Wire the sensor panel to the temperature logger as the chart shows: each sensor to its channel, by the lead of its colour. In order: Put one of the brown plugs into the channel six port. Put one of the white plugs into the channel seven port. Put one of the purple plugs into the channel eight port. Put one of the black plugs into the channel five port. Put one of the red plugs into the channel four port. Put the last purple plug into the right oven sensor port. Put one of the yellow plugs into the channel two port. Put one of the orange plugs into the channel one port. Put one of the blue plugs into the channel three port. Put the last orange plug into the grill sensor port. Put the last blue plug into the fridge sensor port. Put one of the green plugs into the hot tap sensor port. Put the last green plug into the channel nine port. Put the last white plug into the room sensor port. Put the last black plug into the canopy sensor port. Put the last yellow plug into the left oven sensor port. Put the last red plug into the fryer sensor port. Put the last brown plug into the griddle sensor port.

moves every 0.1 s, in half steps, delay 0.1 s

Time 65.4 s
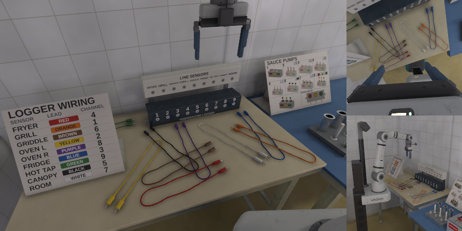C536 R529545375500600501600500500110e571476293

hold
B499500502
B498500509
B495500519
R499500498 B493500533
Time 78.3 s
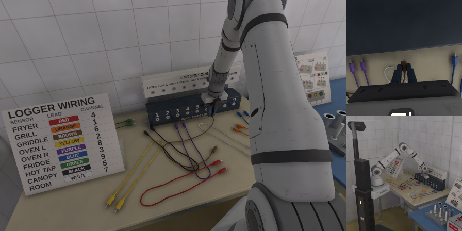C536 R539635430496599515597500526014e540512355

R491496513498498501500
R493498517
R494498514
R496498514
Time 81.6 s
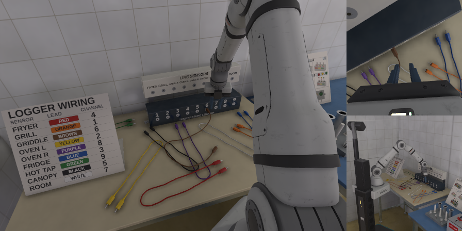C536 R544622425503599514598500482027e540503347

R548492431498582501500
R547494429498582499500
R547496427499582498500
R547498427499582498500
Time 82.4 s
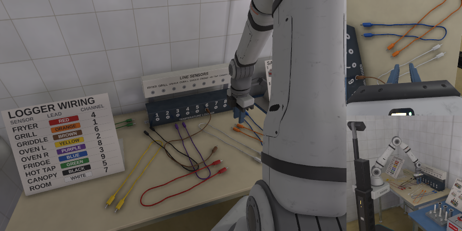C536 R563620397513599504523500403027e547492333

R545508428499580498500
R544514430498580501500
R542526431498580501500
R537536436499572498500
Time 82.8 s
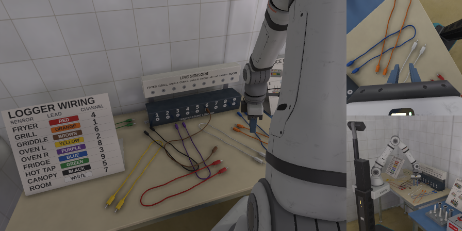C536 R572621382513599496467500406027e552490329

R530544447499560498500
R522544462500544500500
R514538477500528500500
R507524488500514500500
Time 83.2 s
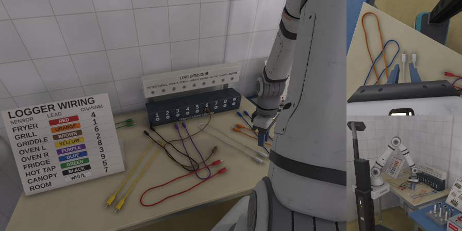C536 R579630371510599491430500429027e558492331

hold
R500502500
hold
hold
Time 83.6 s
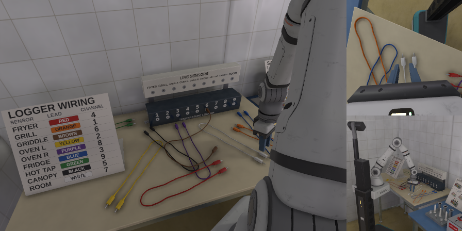C536 R580633370509599490425500433027e559494333

hold
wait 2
R502514501
R504528501
R504540501
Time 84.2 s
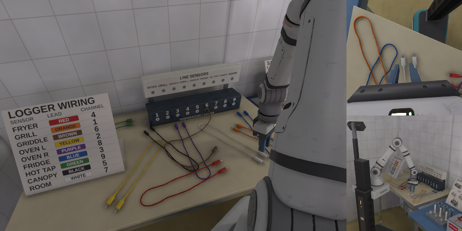C536 R580635370509599490426500433027e559495333

R504542501
R502536499500498500500
R500524500
R500512500
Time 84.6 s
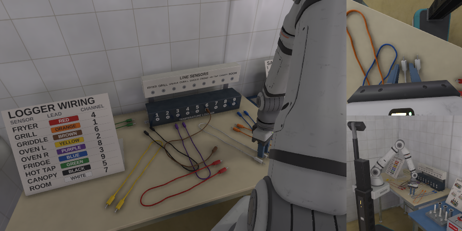C536 R581643370509599490426500433027e562500340

hold
R500500500
hold
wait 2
R500500500500500500473
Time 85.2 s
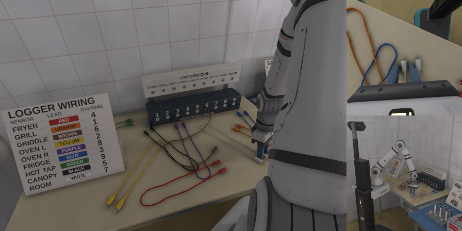C536 R581643370509599490426500433027e562501340

hold
hold
hold
hold
hold
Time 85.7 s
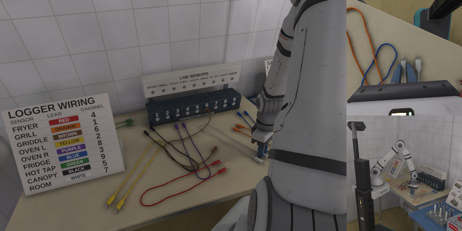C536 R581643370509599490426500433014e562501340

hold
hold
R499480502500496500500
R497460509500486500500
R491446524500470500500
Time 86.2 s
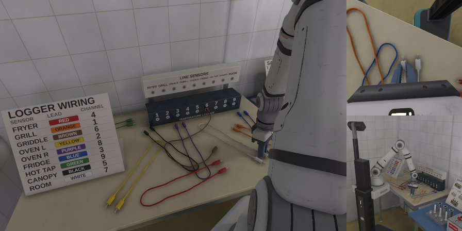C536 R580641371509599490428500431014e562500340

R484444536500454500500
R480442550500438500500
R476442558500428500500
R474452564500422500500
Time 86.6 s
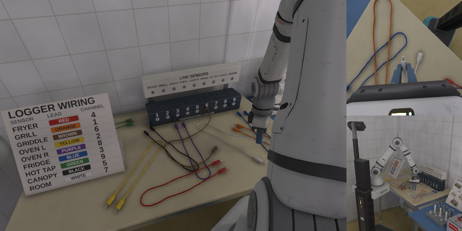C536 R577629379513599494456500410014e556494334

R472466567501422502500
R470478568501422502500
R468486568501422502500
R467494571500422500500
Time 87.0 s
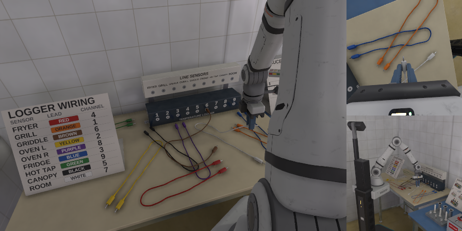C536 R571623392514599501510500401014e551493333

R467498571500422500500
R469500570501422502500
R468500568502422501500
R468504568502422501500
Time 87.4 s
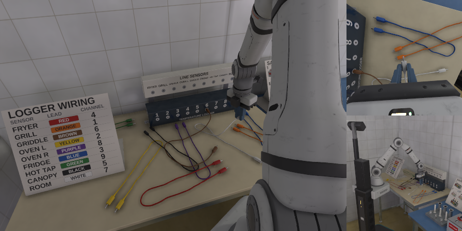C536 R564622406511599508561499421014e548496338

R467506569501420502500
R466510567501420502500
R467514564501422502500
R470524559502424499500
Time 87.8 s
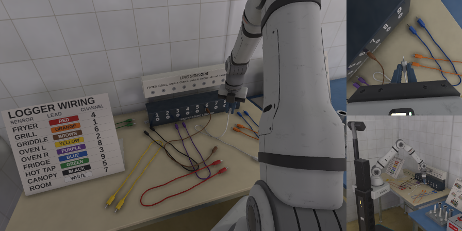C536 R557624420504599512594500465014e547501345

R475532554502426499500
R480538544500436500500
R485536532501450502500
R488530522501466502500
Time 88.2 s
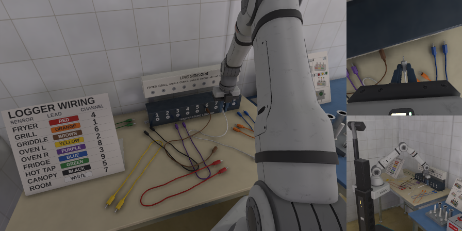C536 R552630430499599513599500513014e546510353

R492524515502480499500
R497514509
R499506502500498500500
hold
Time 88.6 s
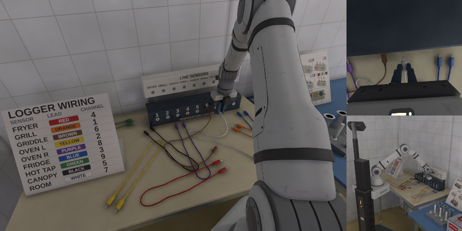C536 R550635433497599513597500526014e546515357

hold
hold
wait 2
R500498506500498500500
R500496515
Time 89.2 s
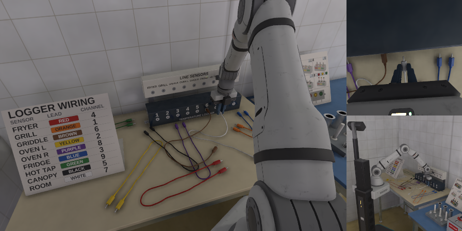C536 R550635433497599513597500526014e546515357

R499498517500498500500
R498498515
R496500514
R496500514
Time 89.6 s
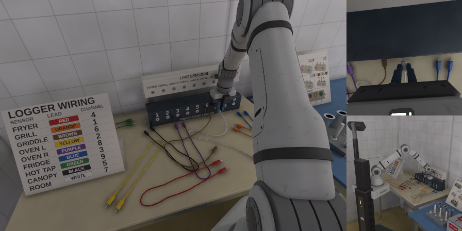C536 R550634437496599513596500527014e546517358

R496500514
R496500516
R496500520
R496500522
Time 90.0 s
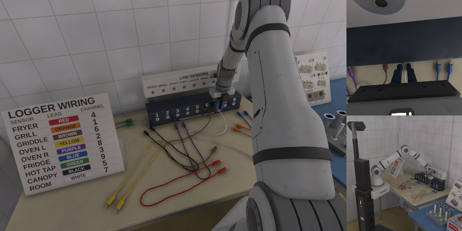C536 R549634439496599512596500527014e546518359

R496500522
R494500523
hold
hold
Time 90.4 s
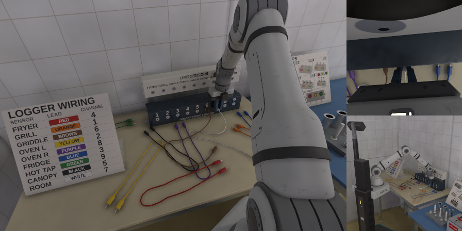C536 R549634440497599511596500527014e545520360

R498500509
R499500504
R500500500
R501500498
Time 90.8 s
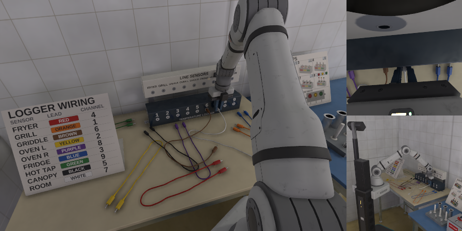C536 R549634440497599512596500527014e545519360

hold
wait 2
R501500498500500500513
hold
hold
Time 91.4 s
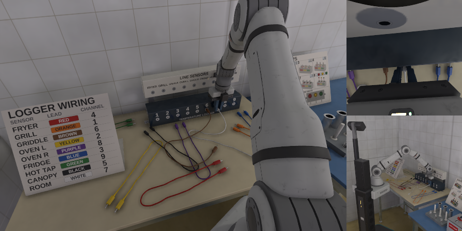C536 R549634440496599513596500527016e546519360

hold
hold
hold
R499488498
R496470493
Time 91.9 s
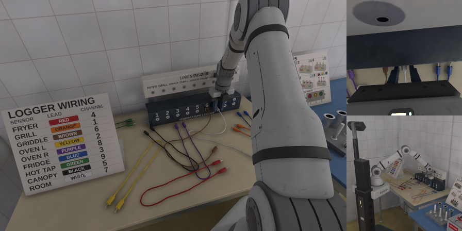C536 R549634440496599513596500527027e546519360

R486456488
R471452482
R448456474
R424462469
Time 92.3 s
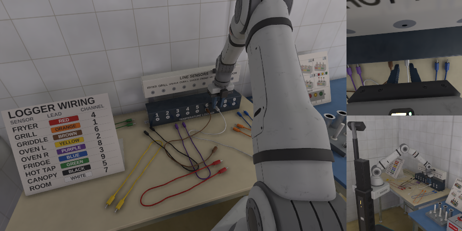C536 R546627438496599513596500527027e544513356

R402472461
R389488457
R387506457500502500500
R394522459
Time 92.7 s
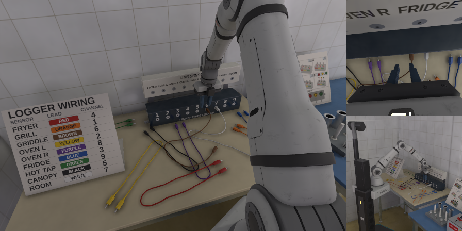C536 R528621430497599513596500527027e534506349

R410534465
R429544473
R453544483
R474536489
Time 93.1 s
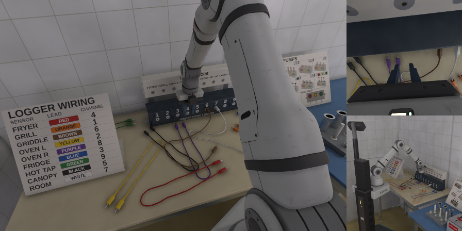C536 R509627423497599514597500526027e524506348

R488522493
hold
R500502500
hold
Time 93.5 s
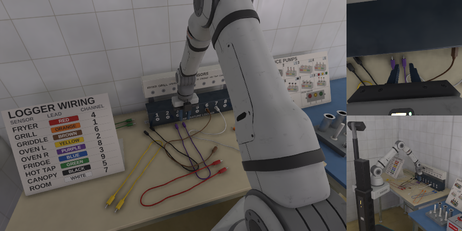C536 R505633421497599513597500526027e522509350

hold
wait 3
R499514498
R499528498500502500500
R499540496
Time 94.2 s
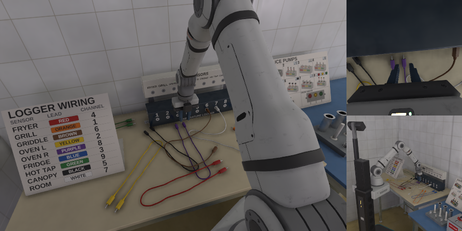C536 R505635421496599513597500526027e522509351

R499540498
R499534498
R500524500
R500512500
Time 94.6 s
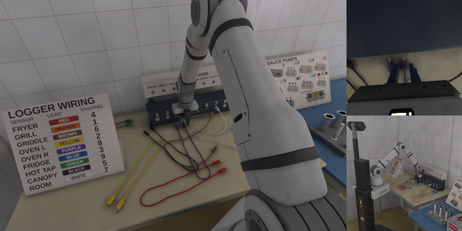C536 R505642421497599513597500525027e521513354

hold
hold
hold
R500500500500500500473
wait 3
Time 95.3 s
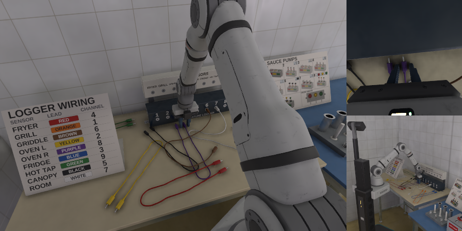C536 R505643421497599513597500525022e521514355

hold
hold
hold
hold
R502478499
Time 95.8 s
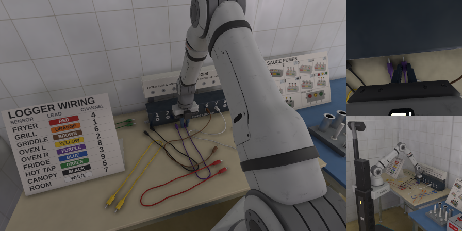C536 R505643421497599513597500525014e521514355

R505456503
R518440505
R534438508
R558440514
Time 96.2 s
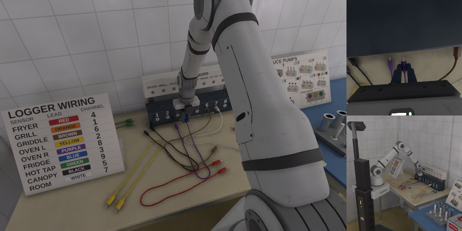C536 R507635421497599514597500525014e522510352

R581442519
R604454525
R617470527
R624488529
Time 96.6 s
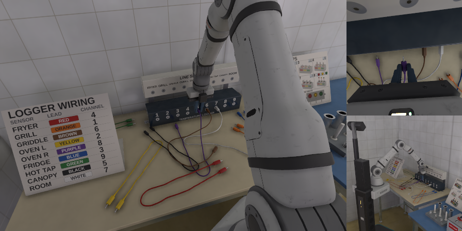C536 R525624426496599513597500525014e531505348

R624500531498500499500
R622516530
R613530528
R593542524
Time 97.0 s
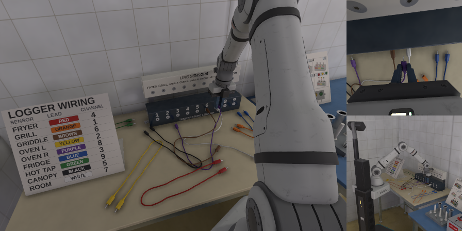C536 R550625432497599512597500525014e544508352

R568544519
R542538514
R522528512
R508516506
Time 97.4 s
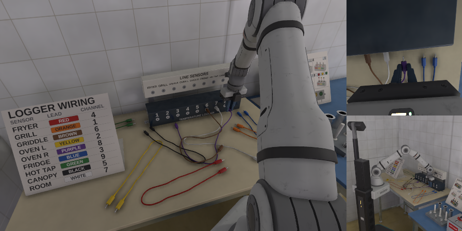C536 R563633436497599512597500525014e552517357

R501506502
hold
hold
R500500500500498500500
hold
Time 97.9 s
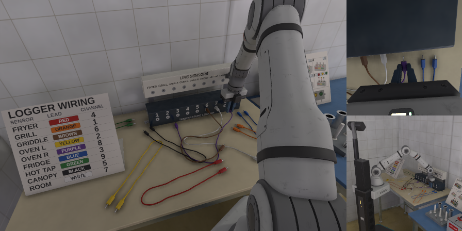C536 R563635437497599512597500525014e553518358

hold
R500496506
R497496511
R496496516
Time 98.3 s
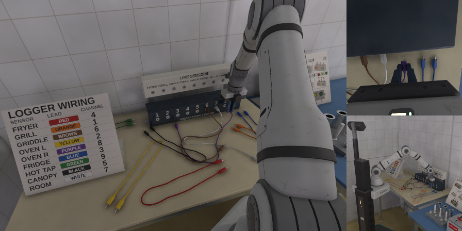C536 R563634437497599512597500526014e553518358

R496500514
R498500513
R498500513
R496498516
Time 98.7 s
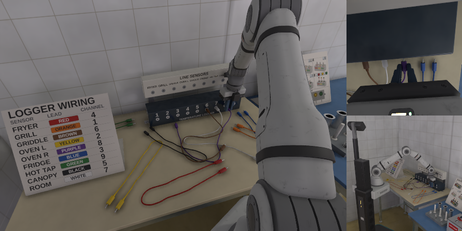C536 R562634440497599512597500526014e552520360

R496500516
R495500518
R494500521
R494500521
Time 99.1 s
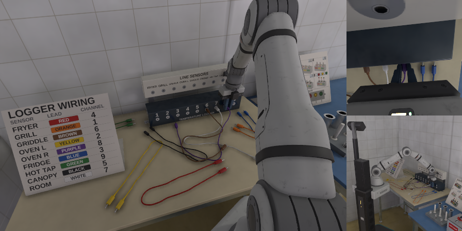C536 R562634442497599511597500526014e552522361

R494500521
hold
hold
R498500507
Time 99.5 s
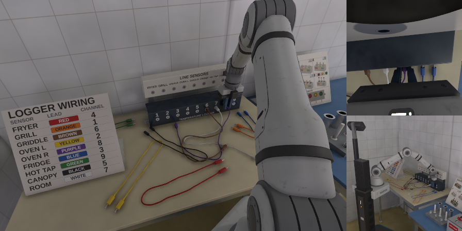C536 R561634444497599511597500526014e552524362

R499500502
R499500498
R499500496
hold
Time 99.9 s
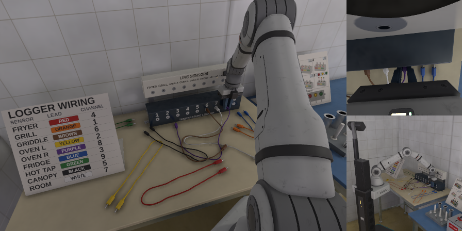C536 R561634444497599512597500526014e552523361

hold
R501498496
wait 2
R501498496498500501513
hold
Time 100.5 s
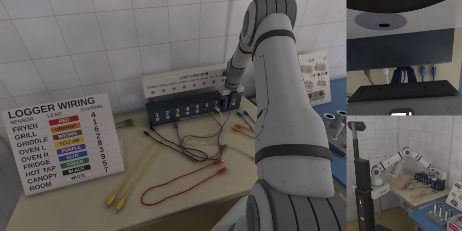C536 R561634444497599512597500526014e552523361

hold
hold
R499492498
R496472493500498500500
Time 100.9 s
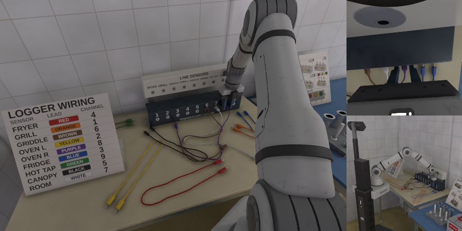C536 R561634443497599512597500526027e552523361

R486456488
R473452485502496499500
R451456482502494501500
R424460477502492501500
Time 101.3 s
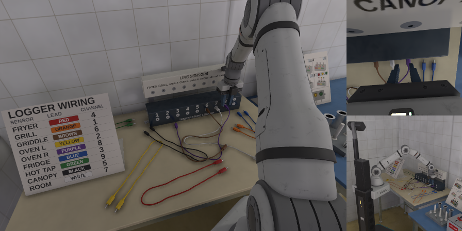C536 R558626441497599513596500528027e550517358

R401466470502490501500
R388476467504488501500
R381484467504486501500
R379490466503486503500
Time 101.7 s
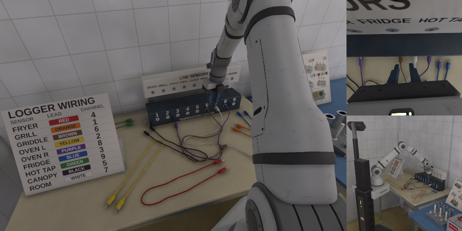C536 R537620434495599515594499535027e541508352

R377496466503486503500
R379498466505486503500
R379502466505486503500
R379502466503488503500
